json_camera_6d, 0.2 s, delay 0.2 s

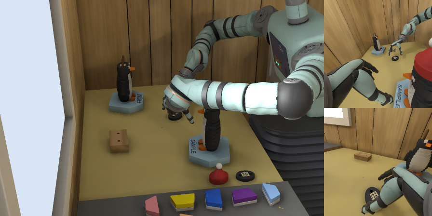R 48 -6 1697, 7 98 -19, -100 6 -6, 50, tips 13 -4 104, 13 82 105, 6 36 62. L 59 25 1394, 38 61 70, 69 31 -65, 44, tips 13 0 104, 13 -77 105, 5 -36 62. Base. Camera 805, -2 -89 -45
{"right": {"position": [0.048, -0.006, 1.697], "rotation": [0.044, -0.192, -0.980, -0.997, 0.058, -0.056], "gripper": 0.050, "thumb": [0.013, -0.004, 0.104], "index": [0.013, 0.082, 0.105], "middle": [0.006, 0.036, 0.062]}, "left": {"position": [0.059, 0.025, 1.394], "rotation": [0.610, -0.731, 0.305, 0.695, 0.309, -0.650], "gripper": 0.044, "thumb": [0.013, 0.000, 0.104], "index": [0.013, -0.077, 0.105], "middle": [0.005, -0.036, 0.062]}, "base": [0.000, 0.000, 0.000]}

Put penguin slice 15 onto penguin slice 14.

{"right": {"position": [0.048, 0.008, 1.704], "rotation": [-0.054, -0.214, -0.975, -0.999, 0.005, 0.054], "gripper": 0.050, "thumb": [0.013, -0.004, 0.104], "index": [0.013, 0.082, 0.105], "middle": [0.006, 0.036, 0.062]}, "left": {"position": [0.058, 0.025, 1.394], "rotation": [0.610, -0.731, 0.305, 0.695, 0.309, -0.650], "gripper": 0.044, "thumb": [0.013, -0.001, 0.104], "index": [0.013, -0.078, 0.105], "middle": [0.005, -0.036, 0.062]}, "base": [0.000, 0.000, 0.000]}
